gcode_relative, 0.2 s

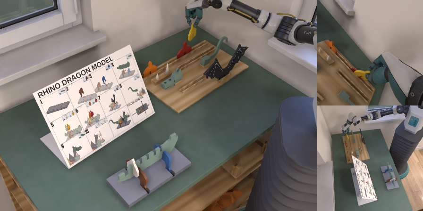R 491 -600 208, -1 0 -100, 92 -40 -1, 0, tips 15 37 124, 16 57 126, 6 44 71, -10 40 63, -21 39 57. Base. Camera 444 905 1152, 9 -71 -70, -99 -15 3

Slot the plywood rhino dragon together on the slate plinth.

G91 G1 X15.1 Y39.0 Z17.9 A-0.1 B-0.1 C4.9 S0.0
